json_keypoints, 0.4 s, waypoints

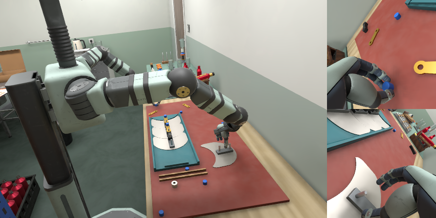R 577 -257 870, -1 0 -100, 28 96 0, 48, tips 12 9 105, 20 70 106, 5 70 106, -8 34 55. L 535 383 838, 0 0 -100, -94 35 0, 10, tips 12 -29 104, 20 -52 105, 5 -51 104, -8 -34 53. Base. Camera 40 -874 1434, 36 83 -43, 89 -44 -10
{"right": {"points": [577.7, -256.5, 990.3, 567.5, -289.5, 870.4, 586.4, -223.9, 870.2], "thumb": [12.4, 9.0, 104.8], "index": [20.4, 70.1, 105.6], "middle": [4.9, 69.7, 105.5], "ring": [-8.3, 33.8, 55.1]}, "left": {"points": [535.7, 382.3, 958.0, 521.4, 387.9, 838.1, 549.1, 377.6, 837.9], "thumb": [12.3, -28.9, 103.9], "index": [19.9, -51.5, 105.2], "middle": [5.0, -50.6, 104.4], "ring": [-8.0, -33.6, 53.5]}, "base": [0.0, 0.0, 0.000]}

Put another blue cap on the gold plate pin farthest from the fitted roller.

{"right": {"points": [576.9, -256.6, 990.8, 566.7, -289.8, 870.9, 585.7, -223.8, 870.7], "thumb": [12.5, 9.0, 104.7], "index": [20.4, 70.3, 105.6], "middle": [4.9, 69.8, 105.5], "ring": [-8.3, 33.9, 54.8]}, "left": {"points": [521.7, 331.2, 1011.4, 512.0, 335.0, 891.4, 530.8, 328.0, 891.3], "thumb": [14.3, -42.4, 99.4], "index": [18.8, -44.2, 103.2], "middle": [4.9, -45.2, 102.1], "ring": [-8.0, -33.6, 50.7]}, "base": [0.0, -0.1, 0.000]}
